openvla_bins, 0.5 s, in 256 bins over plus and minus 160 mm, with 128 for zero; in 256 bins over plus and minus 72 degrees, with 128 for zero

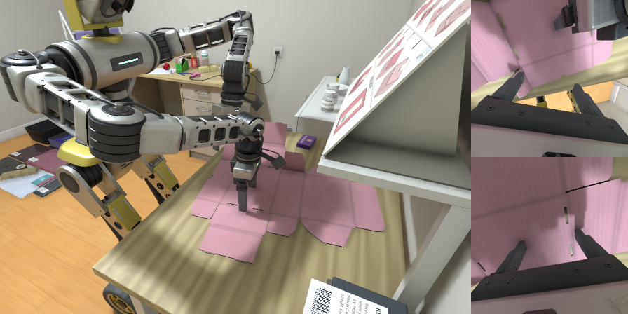R 35 106 704, 2 85 52, -30 50 -81, 95. L -19 -44 776, -7 93 37, -72 21 -66, 96. Base. Camera 473, -1 -85 -52

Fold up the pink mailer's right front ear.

128 128 128 128 128 128 223 182 167 129 132 194 155 222 128 128 128
